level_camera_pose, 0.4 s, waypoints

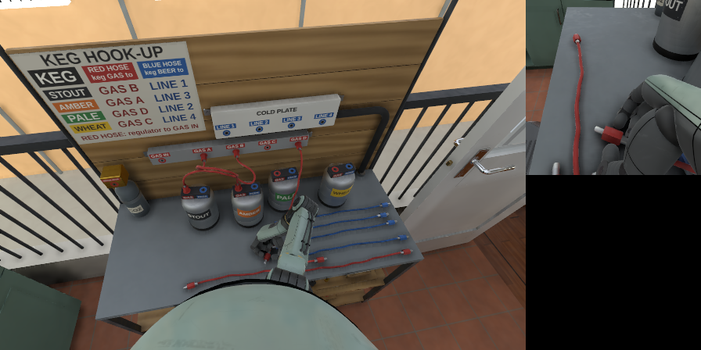R 20 953 363, -1 87 -50, -95 15 29, 14, tips 22 33 128, 24 79 130, 7 53 90, -14 48 80. Base. Camera 953, 0 78 63, 100 0 0
R505738341499587450405515529014t500500500i500500500m500500500r500500500 B500500500

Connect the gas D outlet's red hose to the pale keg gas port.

R505739341499587450405515529009t500505500i500496501r500500499
